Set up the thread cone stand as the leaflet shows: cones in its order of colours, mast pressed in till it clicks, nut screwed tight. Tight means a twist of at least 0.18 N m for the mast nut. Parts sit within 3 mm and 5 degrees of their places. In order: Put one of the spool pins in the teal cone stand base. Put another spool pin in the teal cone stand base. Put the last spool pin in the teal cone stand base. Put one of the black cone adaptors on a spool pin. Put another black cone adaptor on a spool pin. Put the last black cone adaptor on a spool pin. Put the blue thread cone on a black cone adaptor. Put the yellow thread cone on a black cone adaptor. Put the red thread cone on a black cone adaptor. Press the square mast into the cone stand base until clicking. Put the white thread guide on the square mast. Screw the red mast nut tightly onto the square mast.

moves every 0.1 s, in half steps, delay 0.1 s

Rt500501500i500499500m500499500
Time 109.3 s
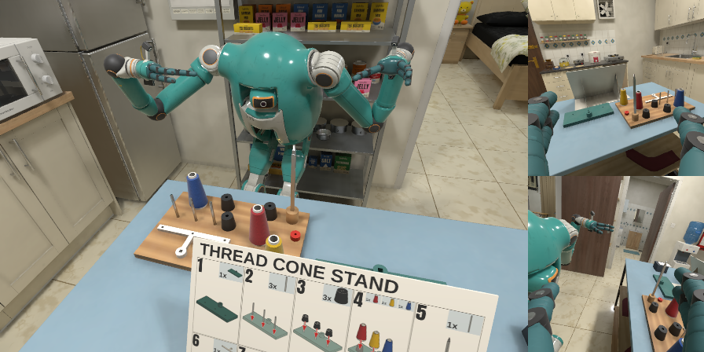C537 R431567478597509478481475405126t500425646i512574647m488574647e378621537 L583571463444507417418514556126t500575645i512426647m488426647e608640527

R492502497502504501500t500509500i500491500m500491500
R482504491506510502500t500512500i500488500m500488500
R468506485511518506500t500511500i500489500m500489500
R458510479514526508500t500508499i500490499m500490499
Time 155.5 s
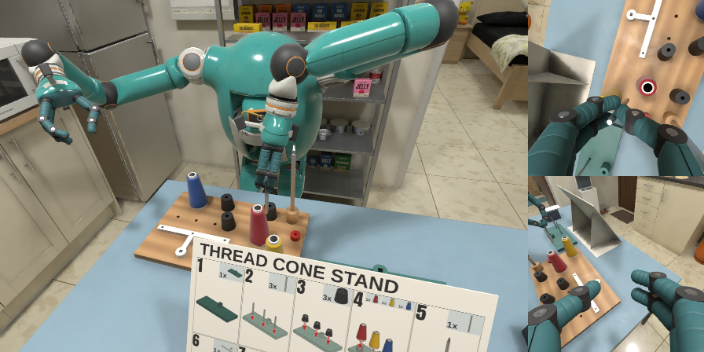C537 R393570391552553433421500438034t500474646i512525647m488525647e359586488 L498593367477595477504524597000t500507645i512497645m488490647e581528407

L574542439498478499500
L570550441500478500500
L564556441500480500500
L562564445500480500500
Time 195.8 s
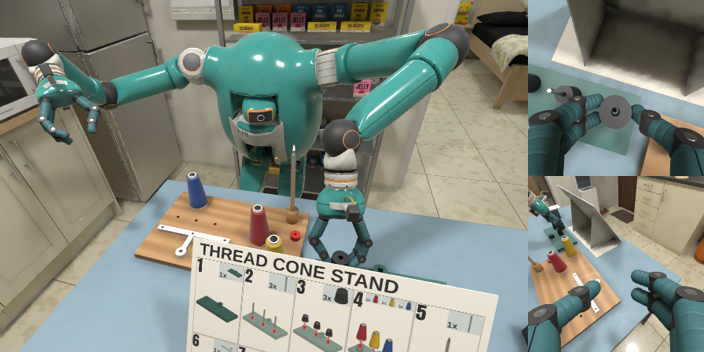C537 R393570391552553433421500438034t500474646i512525647m488525647e359586488 L532618338500589455400500501029t500524645i512478647m488477647e589539405

L500508500
hold
hold
hold
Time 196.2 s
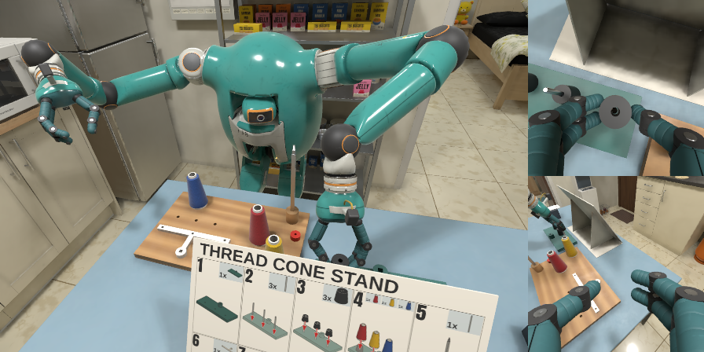C537 R393570391552553433421500438034t500474646i512525647m488525647e359586488 L532620338500589455400500501029t500524645i512478647m488477647e588540405

L500524500
L502550501
L502566501e488522486
L499568502e481522482
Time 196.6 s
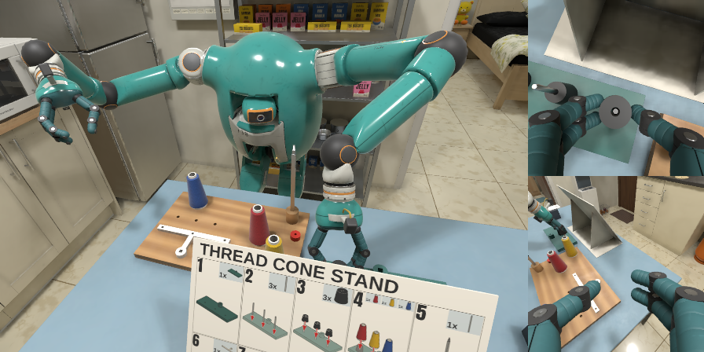C537 R393570391552553433421500438034t500474646i512525647m488525647e359586488 L532629338500590455400500501029t500524645i512478647m488477647e587543403

L499558502
L500542500
L500522500
hold
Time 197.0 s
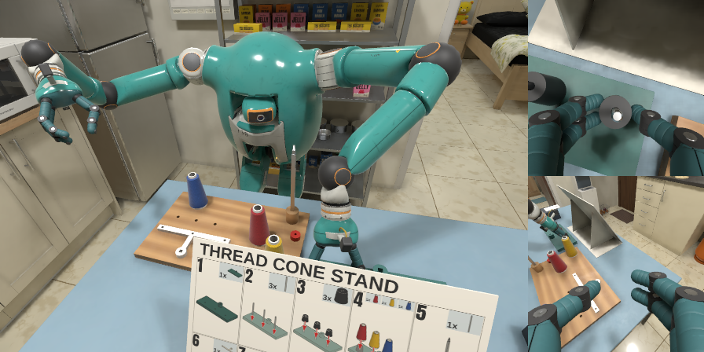C537 R393570391552553433421500438034t500474646i512525647m488525647e359586488 L532638338500589455400500501029t500524645i512478647m488477647e585547400

hold
hold
L501502498
L501506498
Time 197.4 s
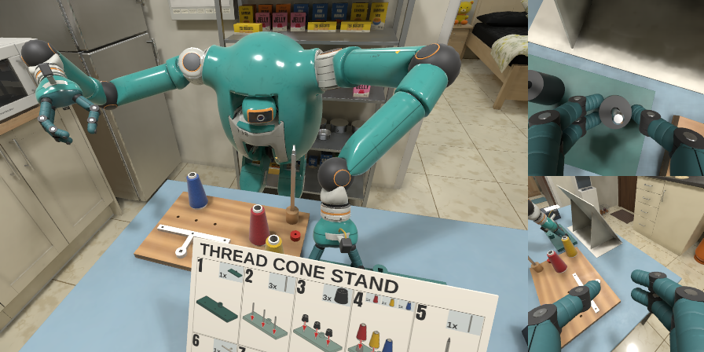C537 R393570391552553433421500438034t500474646i512525647m488525647e359586488 L532638339500589455400500501029t500524645i512478647m488477647e585547400

hold
Lt500493498i500505498m500506498
Lt500498500i500502500m500502500
Lt500501500i500499500m500499500
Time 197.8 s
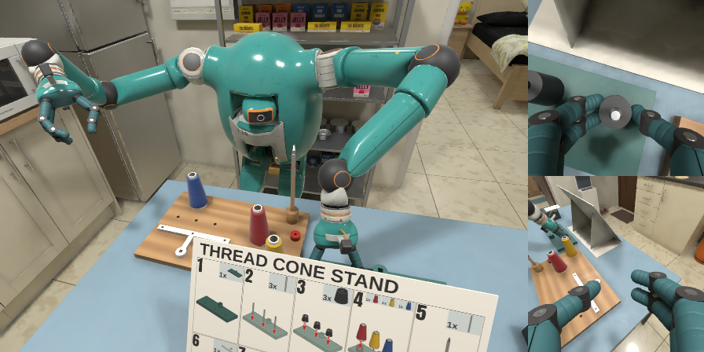C537 R393570391552553433421500438034t500474646i512525647m488525647e359586488 L532639338500589455400500501029t500524645i512478646m488477647e584547400

Lt500502500i500498500m500498500
Lt500503500i500497500m500497500
Lt500504500i500496500m500496500
Lt500506500i500494500m500494500
Lt500504500
hold
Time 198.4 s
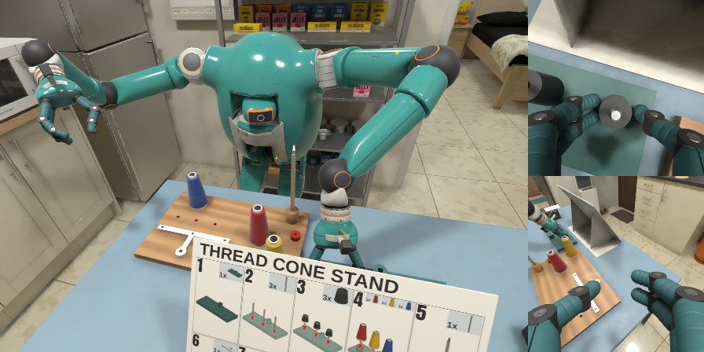C537 R393570391552553433421500438034t500474646i512525647m488525647e359586488 L532639338500589455400500501040t500529646i512473647m488472647e584547400

Li500498500
hold
hold
L500476500m500501500
L500450503500502500500t500503500i500497500m500498500
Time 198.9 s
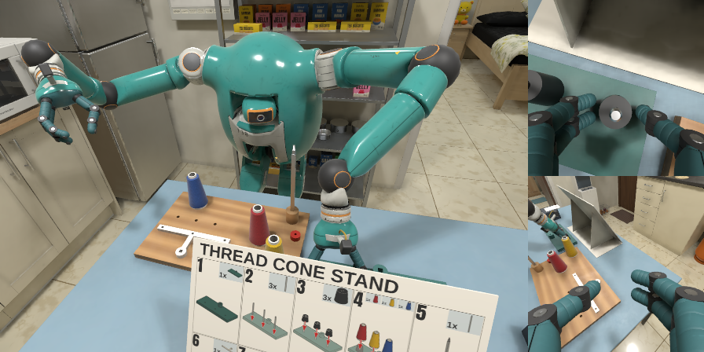C537 R393570391552553433421500438034t500474646i512525647m488525647e359586488 L532639338500590455400500501045t500531646i512470647m488469647e584547400

L500428516500506500500
L498420532501512498500
L478420547501516498500m500499499e525462530
L458428556503516500500e511464522
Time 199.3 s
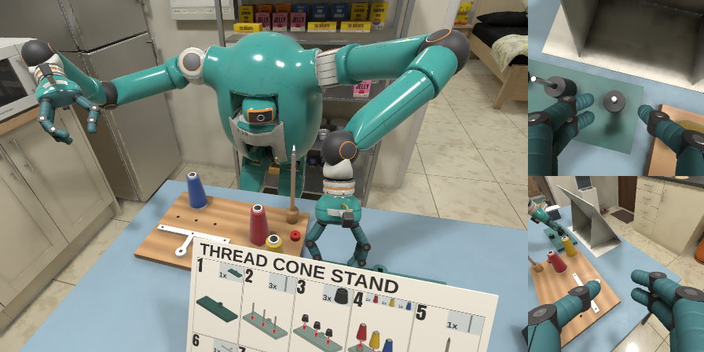C537 R393570391552553433421500438034t500474646i512525647m488525647e359586488 L530621345496589455400501509050t500534646i512467647m488467647e591539407

L441440561503516500500e496466512
L430450562503518500500
L423460564503518500500
L420462562502518501500
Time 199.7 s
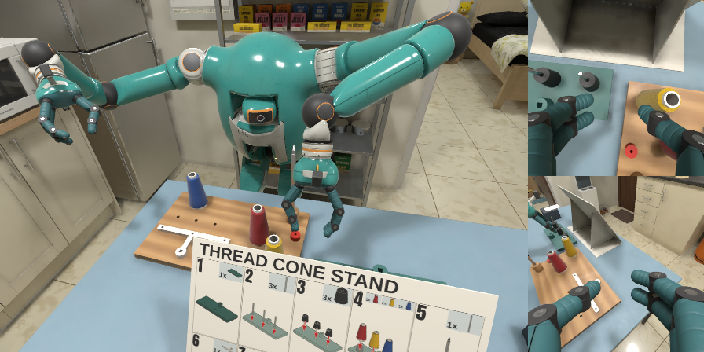C537 R393570391552553433421500438034t500474646i512525647m488525647e359586488 L518610357492590457402501521050t500534646i512467647m488467646e589534408

L416470561502518501500
L416474561503518500500e444470486
L415476562501518498500
L415478562500518500500
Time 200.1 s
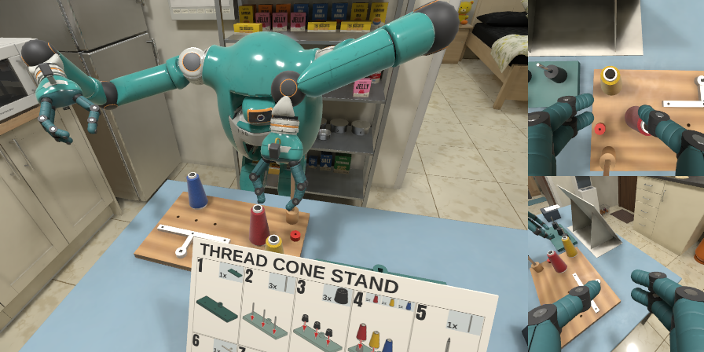C537 R393569391552553433421500438034t500474646i512525647m488525647e359586488 L497603372486590460406501535050t500534646i512467647m488467646e576527405

L415486562503518500500
L416484564503518500500e432478492
L416488564502520501500e428478497
L417492566502520501500e424482499
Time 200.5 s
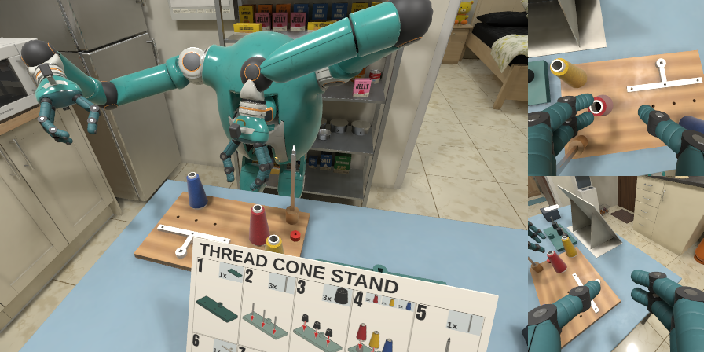C537 R393570391552553433421500438034t500474646i512525647m488525647e359586488 L479600386480591463412501548050t500534646i512467647m488467646e561523403

L417498569502518501500e420490498
L420504569502518501500e418494501
L423516571503518500500e416498502
L426524571502518501500e417504505
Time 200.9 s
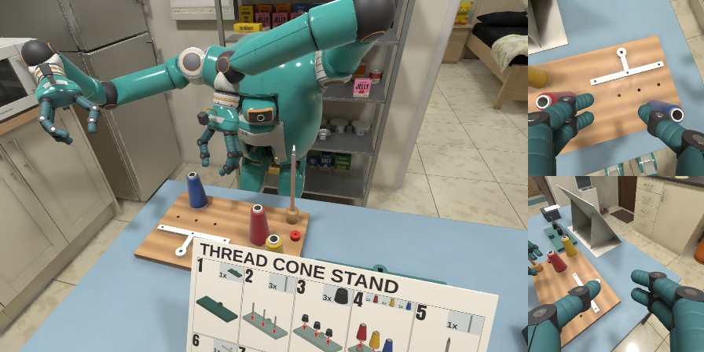C537 R393570391552553433421500438034t500474646i512525647m488525647e359586488 L463600400476591467419500558050t500534646i512467647m488467646e548521403

L431536568502518501500
L437544563500518500500
L447536550500514500500
L464530535502510501500
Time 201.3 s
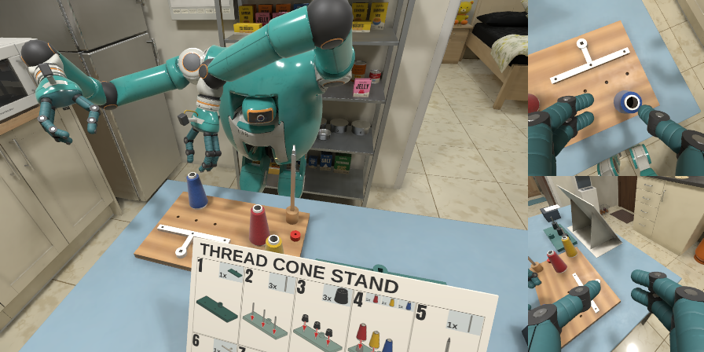C537 R393570391552553433421500439034t500474646i512525647m488525647e359586488 L447609415473592471428500569050t500534646i512467647m488467646e526525404

L481516518502506501500
hold
hold
hold
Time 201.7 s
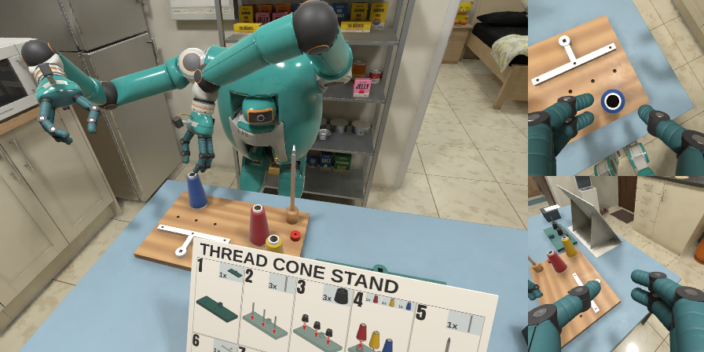C537 R393570391552553433421500438034t500474646i512525647m488525647e359586488 L445611417471592472429500571050t500534646i512467647m488467646e523526404

L498524493
L492548488e482524493
L492554488501500498500
L493548492
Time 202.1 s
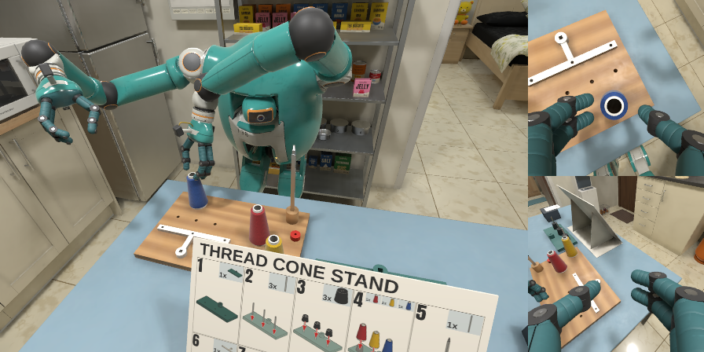C537 R393570391552553433421500438034t500474646i512525647m488525647e359586488 L444618416472592472429500571050t500534646i512467647m488467646e521529403

L498544496
L498536499
L500520500
hold
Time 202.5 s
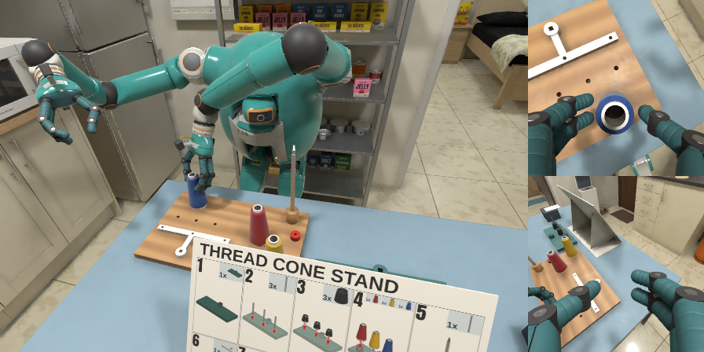C537 R393570391552553433421500438034t500474646i512525647m488525647e359586488 L443626415472592473429500571050t500534646i512467647m488467646e518535402

L500502500
Lt500496500i500504500m500504500
Lt500495500i500505500
Lt500495500i500505500m500505500
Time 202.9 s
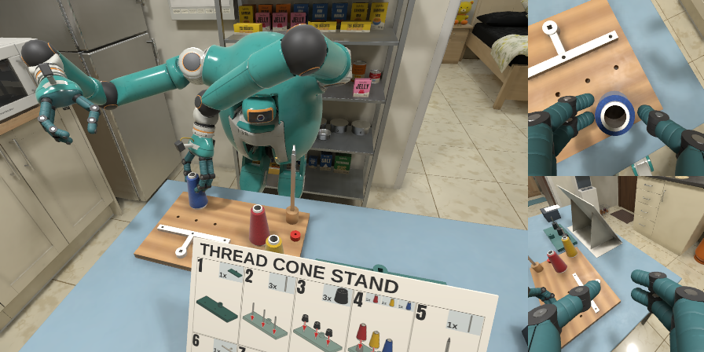C537 R393570391552553433421500438034t500474646i512525647m488525647e359586488 L443627415472592473429500571047t500532646i512469647m488469646e518536402

Lt500494500i500505500m500504500
Lt500494500i500505500m500504500
Lt500494500i500505500m500504500
Lt500500499i500505500m500499500
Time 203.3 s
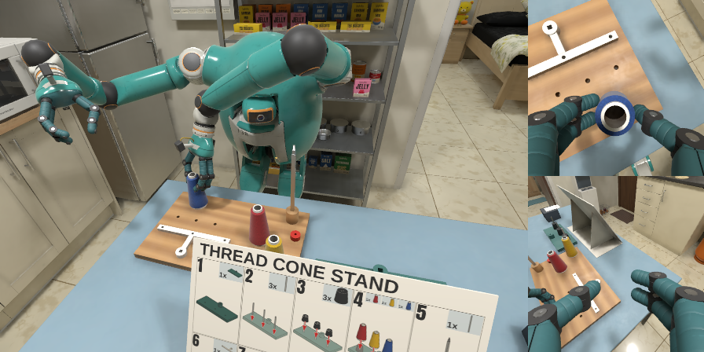C537 R393570391552553433421500438034t500474646i512525647m488525647e359586488 L443627415472592473429500571037t500527646i512474647m488472647e518536402

Lt500497499i500502500m500502500
Lt500493498i500504499m500505499
Lt500489497i500506498m500508498
hold
Li500507498
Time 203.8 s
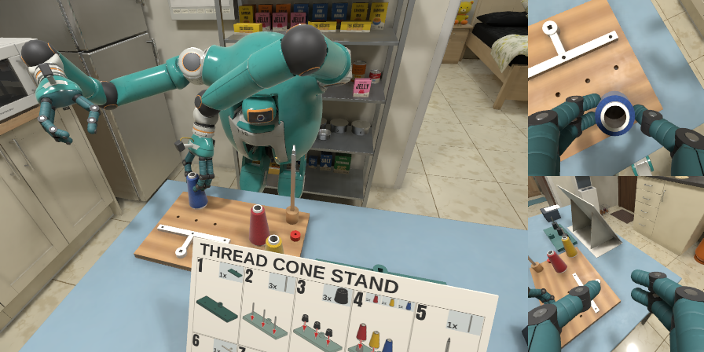C537 R393570391552553433421500438034t500474646i512525647m488525647e359586488 L443627415472592472429500571035t500526645i512475647m488472646e518536402

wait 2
L508478496500496500500
L522454489500494500500
L537434479500490500500e553452501
Re500498500 L550428469500486500500e566448504
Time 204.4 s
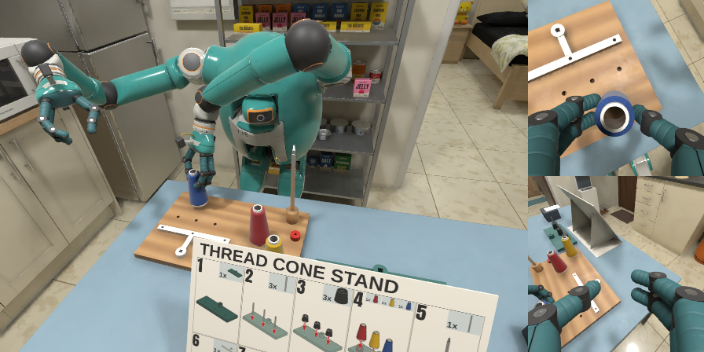C537 R393570391552553433421500438034t500474646i512525647m488525647e359586488 L446620413473592472427499568034t500525645i512475647m488473646e524530402

L560428460500486500500
L568438457500486500500
L571440452500484500500
L575448450500484500500
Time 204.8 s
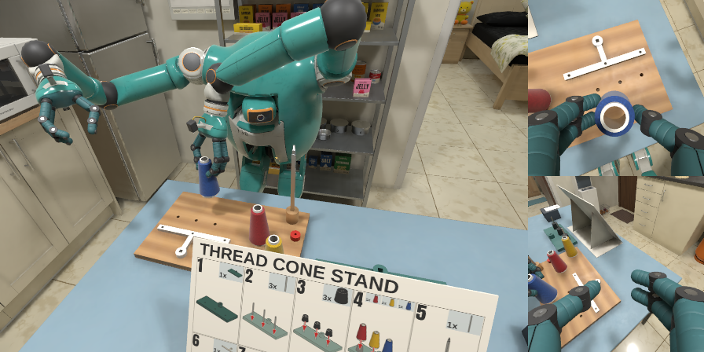C537 R393570391552553433421500438034t500474646i512525647m488525647e359586488 L460605405475592469420499560034t500525645i512475647m488473646e543522402

L578456447500486500500e588484511
L579462445500486500500
L582468448500484500500
L584472446500484497500
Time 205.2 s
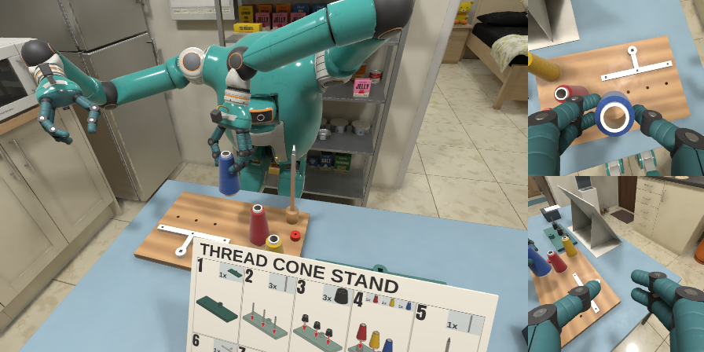C537 R393570391552553433421500438034t500474646i512525647m488525647e359586488 L475597394478592466415498552034t500525645i512475647m488473646e558520404

L586476446500484497500
L586480446500484500500e581512523
L588486447500486500500e577512528
L588486447498486499500e570516528
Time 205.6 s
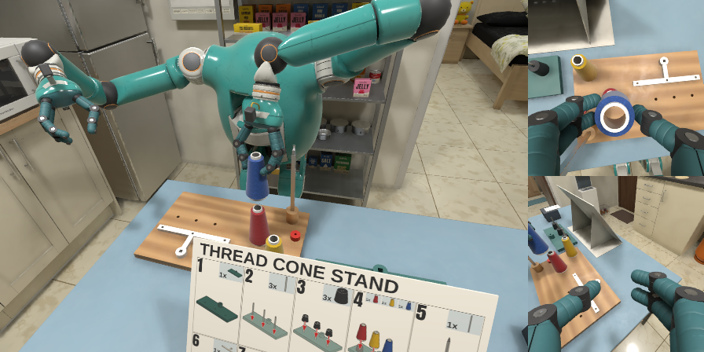C537 R393570391552553433421500438034t500474646i512525647m488525647e359586488 L494592383482592464409499541034t500525645i512475647m488473646e577522408

L589490448498484499500e567520528
L589494448500484500500e563522530
L589498448500486500500
L591498450498486499500
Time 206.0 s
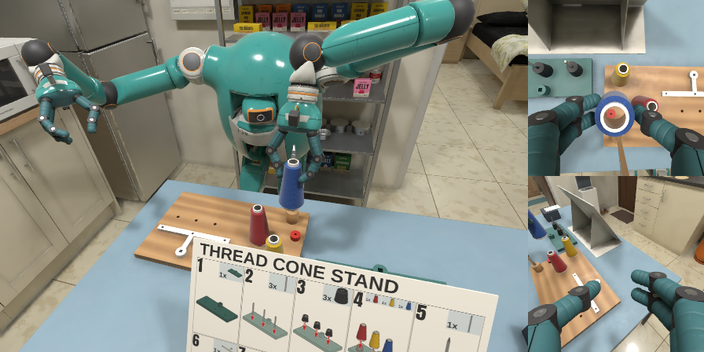C537 R393570391552553433421500438034t500474646i512525647m488525647e359586488 L516589370487592462405498530034t500525645i512475647m488473646e596528416

L593500451498484499500
L591504453500484500500
L590508451500484500500
L591510453498484499500e530518524
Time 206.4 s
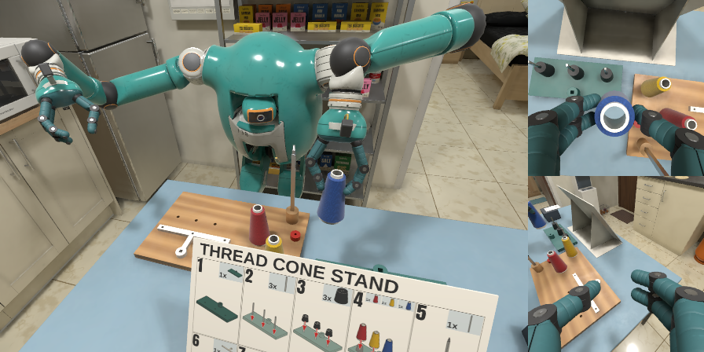C537 R393570391552553433421500438034t500474646i512525647m488525647e359586488 L536590359491592461402498519034t500525645i512475647m488473646e605534422

L591512453498486499500e525514523
L590514454500486500500e521514519
L590522454500484500500
L589524456498484499500
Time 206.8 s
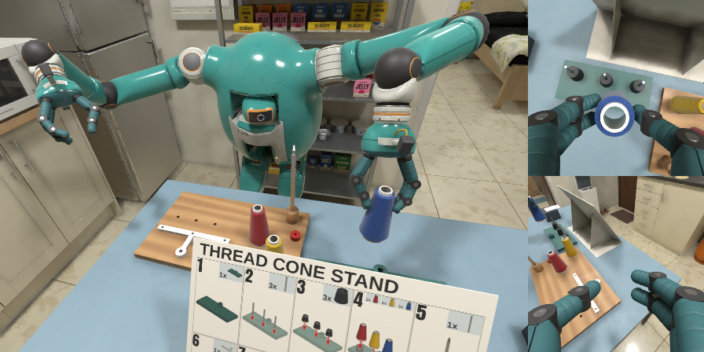C537 R393570391552553433421500438034t500474646i512525647m488525647e359586488 L556593349495592460400498508034t500525645i512475647m488473646e610538426

L586528456498486499500
L579532458500486500500
L562530467500488500500
L541524477498492499500
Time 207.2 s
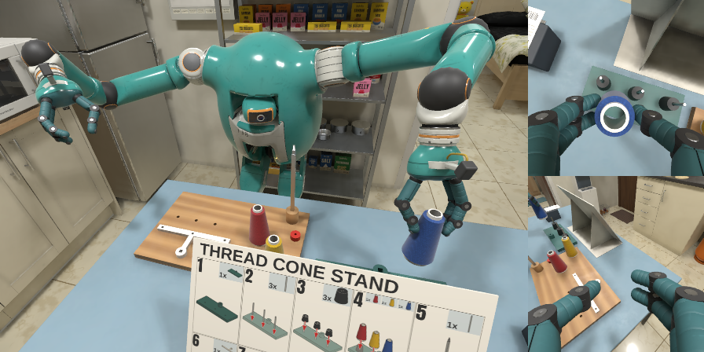C537 R393570391552553433421500438034t500474646i512525647m488525647e359586488 L574600339500592460400498497034t500525645i512475647m488473646e612540427

L522514489
hold
hold
hold
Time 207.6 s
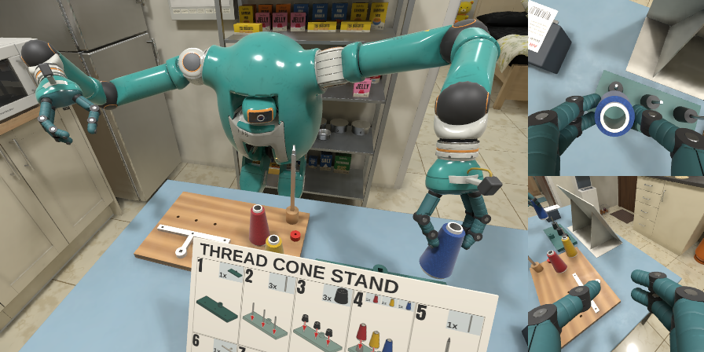C537 R393570391552553433421500438034t500474646i512525647m488525647e359586488 L578602337501591459400499495034t500525645i512475647m488473646e612541427

L497500478501500498500
L496504456504500498500
L497518449504500498500e459492452
L498530455
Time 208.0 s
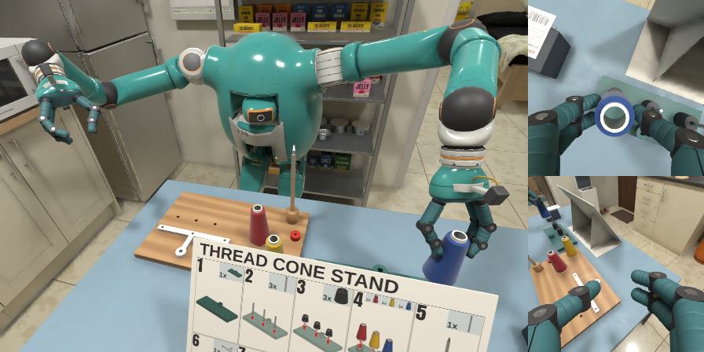C537 R393570391552553433421500439034t500474646i512525647m488525647e359586488 L577603331502592461400500495034t500525645i512475647m488473646e609540422

L498546473501500498500
L501564493
L500568500
L500564500
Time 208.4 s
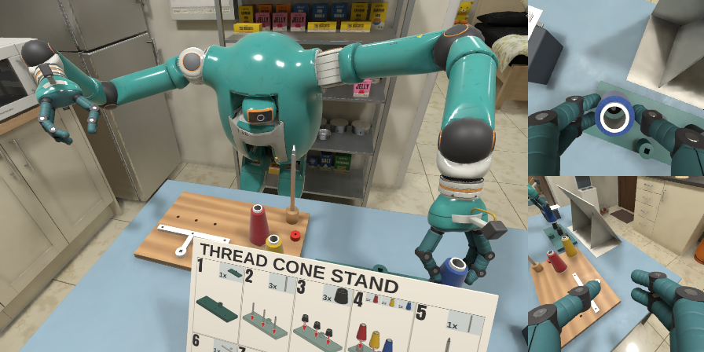C537 R393570391552553433421500438034t500474646i512525647m488525647e359586488 L577617326503593462400501494034t500525645i512475647m488473646e603543415

L499552502
L499536502
L500518500
hold
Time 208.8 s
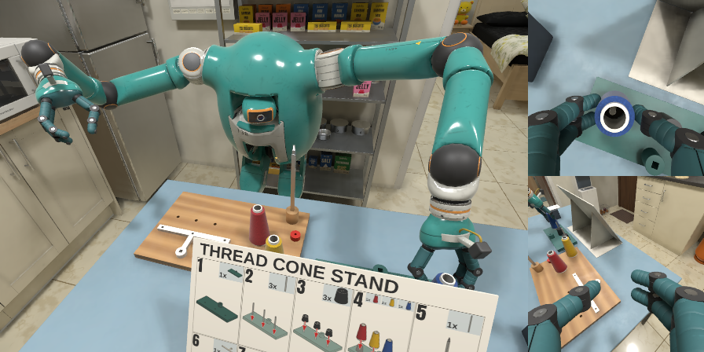C537 R393570391552553433421500438034t500474646i512525647m488525647e359586488 L577625326503593462400500495034t500525645i512475647m488473646e602545413

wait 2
L500502500
L503504500
L503504500
Lt500493499i500506499m500506499
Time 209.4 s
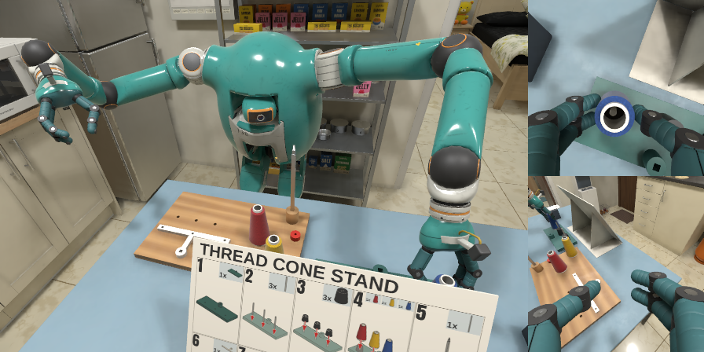C537 R393570391552553433421500438034t500474646i512525647m488525647e359586488 L577626326502593462400500494034t500525645i512475647m488473646e602545413

Lt500498500i500502500m500502500
Lt500501500i500499500m500499500
Lt500502500i500498500m500498500
Lt500503500i500496500m500497500
Lt500504500i500496500m500496500
Lt500506500i500494500m500495500
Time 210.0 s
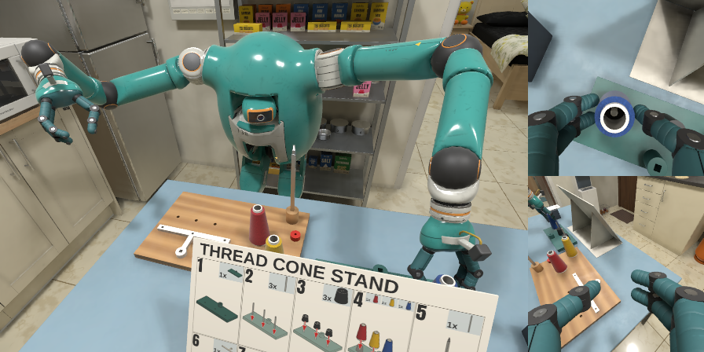C537 R393570391552553433421500438034t500474646i512525647m488525647e359586488 L577626326502593462400500494041t500529646i512472647m488469647e602545413

Lm500498500
Lm500499500
hold
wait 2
L500478500
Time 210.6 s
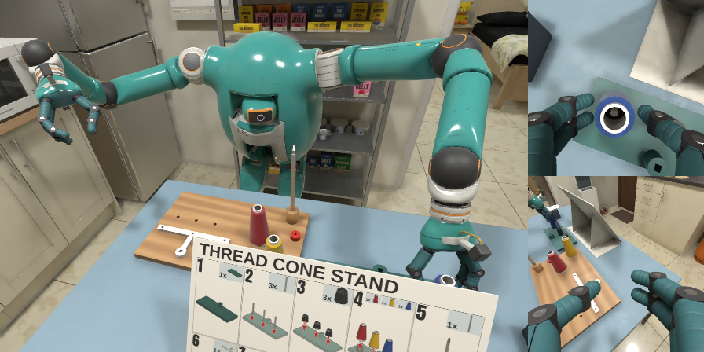C537 R393570391552553433421500438034t500474646i512525647m488525647e359586488 L577626326502593462400500494049t500534646i512467647m488467647e602545413

L500452500
L496436502e503476512
L488432508500502500500
L463438521500506500500
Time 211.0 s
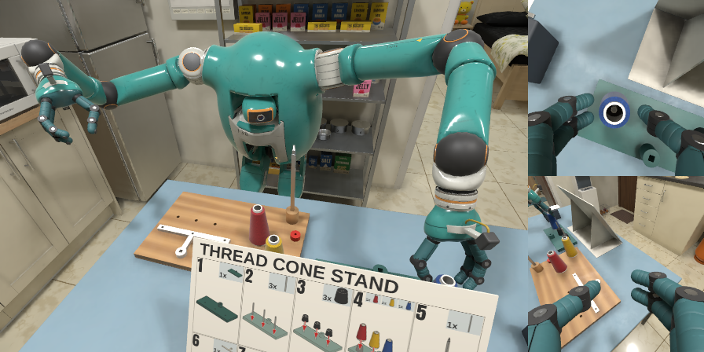C537 R393570391552553433421500438034t500474646i512525647m488525647e359586488 L577617326502593462400500495049t500534646i512467647m488467647e603543415

L436450536500510500500
L416462541499510502500
L408472542500510500500
L404480541500512500500
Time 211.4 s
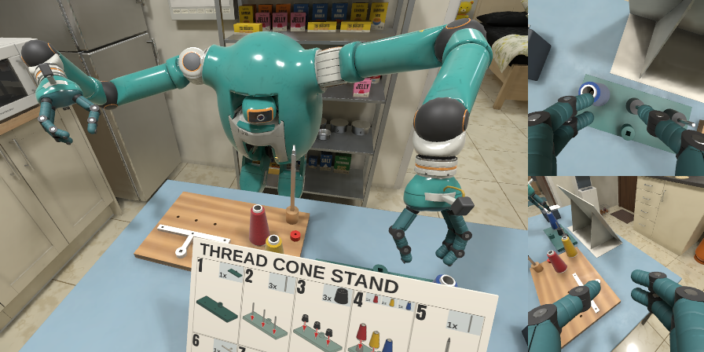C537 R393570391552553433421500438034t500474646i512525647m488525647e359586488 L562605334499592461400500501049t500534646i512467647m488467647e604538418

L402484540500512500500e476482486
L402488537500510500500e467476481
L400490536500510500500e462478477
L400498536500512503500e457482474
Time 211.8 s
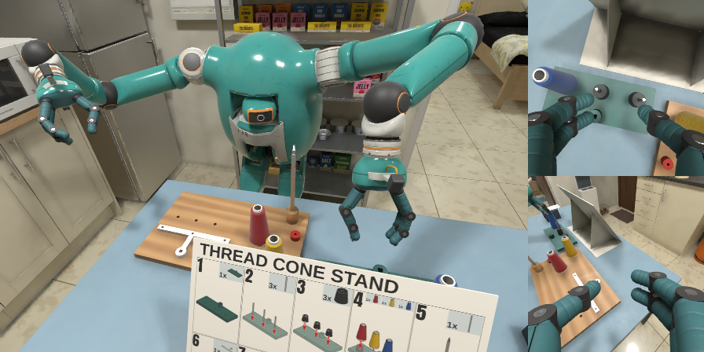C537 R393570391552553433421500438034t500474646i512525647m488525647e359586488 L541602343497592461400501510049t500534646i512467647m488467647e597534414

L400504533500512503500
L401512531500512500500
L401522531500512500500
L405530529499512502500
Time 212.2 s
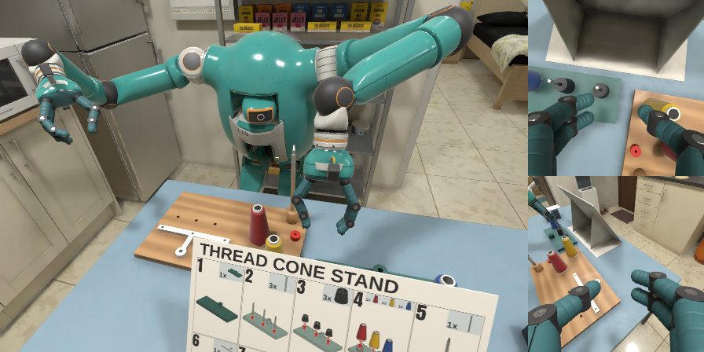C537 R393570391552553433421500438034t500474646i512525647m488525647e359586488 L519603350493592461402500519049t500534646i512467647m488467647e585531407

L414536528499510502500e437498470
L433534523502508501500
L452526515502506501500
L477514507
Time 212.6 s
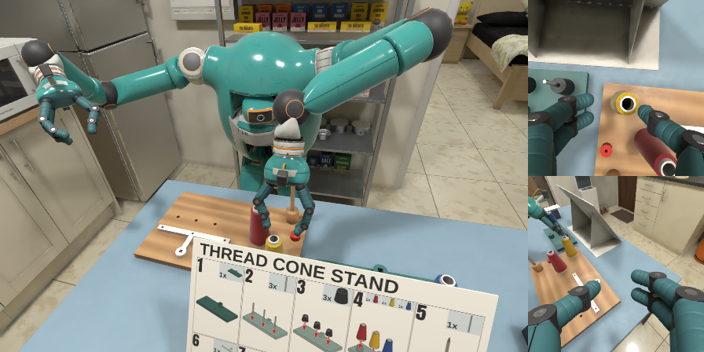C537 R393570391552553433421500439034t500474646i512525647m488525647e359586488 L502610356490592462403500525049t500534646i512467647m488467647e574532401

hold
L500500500
hold
L498504499
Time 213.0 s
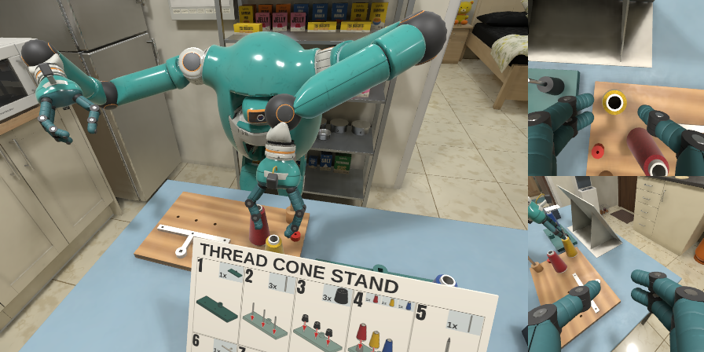C537 R393570391552553433421500438034t500474646i512525647m488525647e359586488 L500612356490592462403500526049t500534646i512467647m488467647e573532401

L499524494
L499544489499502502500
L499552489
L498548493
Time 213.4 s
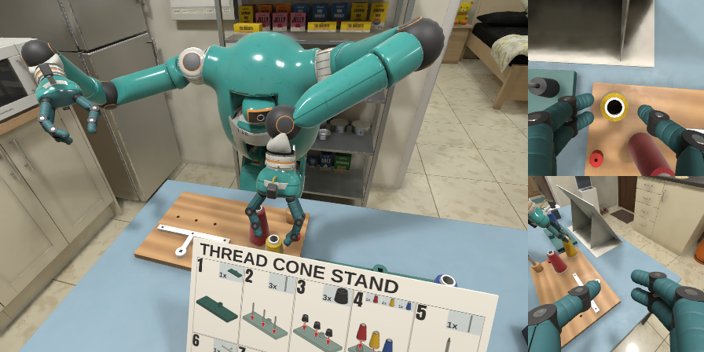C537 R393570391552553433421500438034t500474646i512525647m488525647e359586488 L500618355489592462404499527049t500534646i512467647m488467647e572535399

L500542497
L500534500e488510493
L500520500
hold
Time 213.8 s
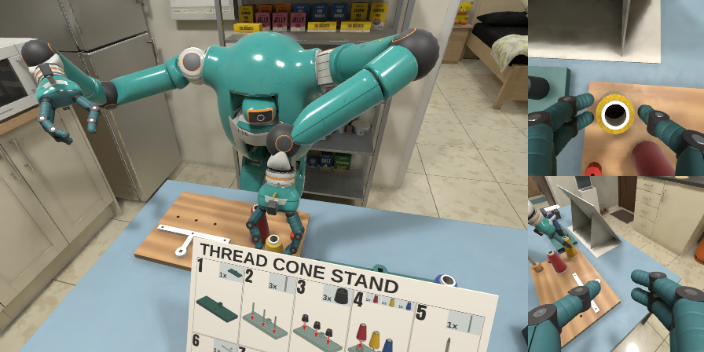C537 R393570391552553433421500438034t500474646i512525647m488525647e359586488 L500626354489592462404499527049t500534646i512467647m488467647e570539397

hold
Lt500495500i500505500m500504500
L500502500i500506500m500505500
Lt500495500m500505500
Lt500494500i500506500m500505500
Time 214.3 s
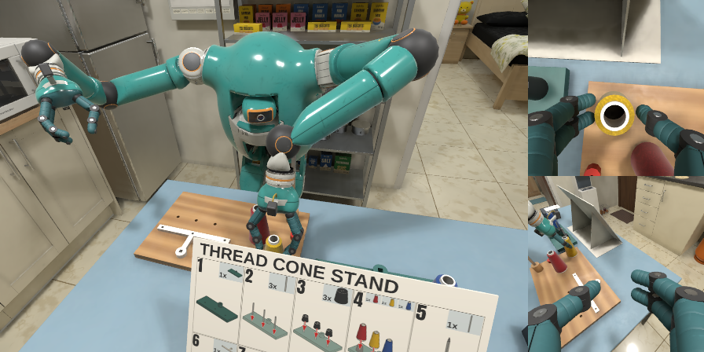C537 R393570391552553433421500438034t500474646i512525647m488525647e359586488 L500627354488592462404499527042t500530646i512471647m488470647e570539397

Lt500494500i500506500m500501500
Lt500494500i500506500m500499500
Lt500497499i500502499m500503499
Lt500495498i500505498m500506499
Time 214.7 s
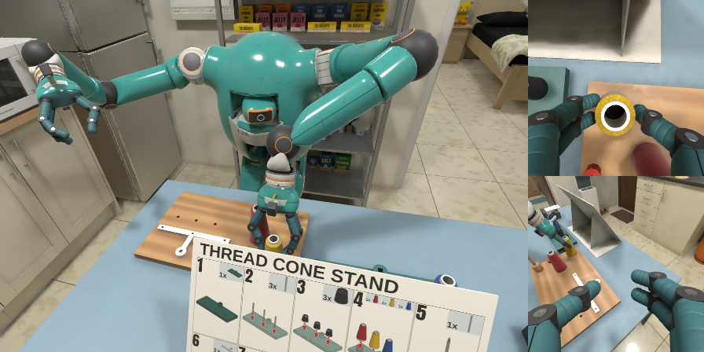C537 R393570391552553433421500438034t500474646i512525647m488525647e359586488 L500627354488592462404499527036t500526646i512474648m488471647e570539397

Lt500492497i500508497m500509498
Lt500491497
hold
Lt500491497
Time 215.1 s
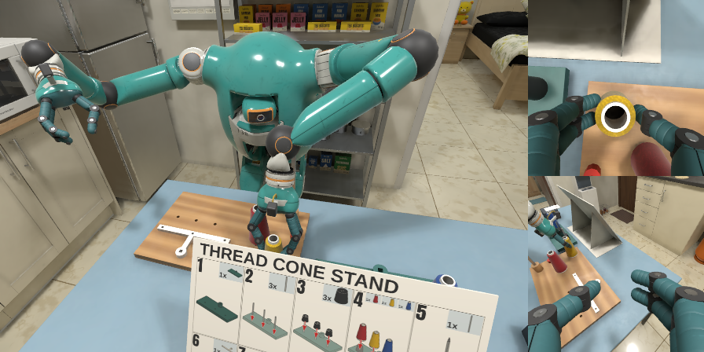C537 R393570391552553433421500438034t500474646i512525647m488525647e359586488 L500627354488592462404499527035t500526646i512475647m488472646e570539397

hold
hold
L511478499500496500500
L527456498500494500500
L548440497500492500500
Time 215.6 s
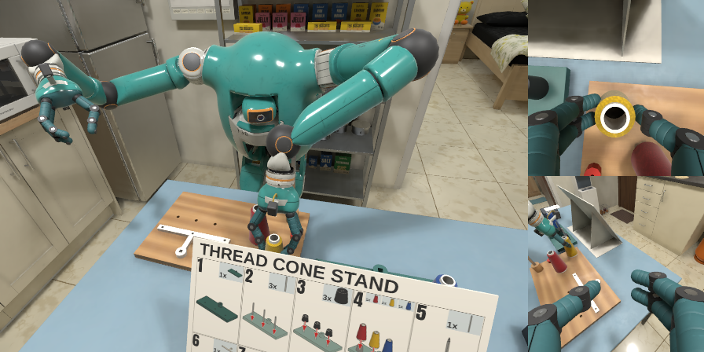C537 R393570391552553433421500438034t500474646i512525647m488525647e359586488 L500625354489592462403499525035t500526645i512475647m488472646e571538397

L567436497500488500500
L576436494500486500500
L580442492500486500500
L585446486500486500500e560488543
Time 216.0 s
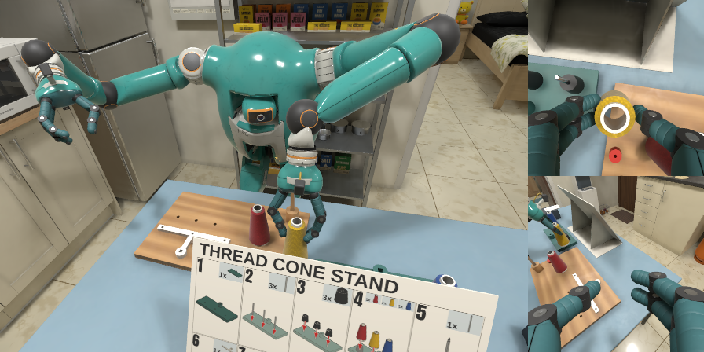C537 R393570391552553433421500438034t500474646i512525647m488525647e359586488 L516610353492591460401499516035t500526645i512475647m488472646e587533407

L588452483500486500500e554494541
L590458480501486498500e554500541
L594468475501486498500e548508536
L594484472500486500500e542514531
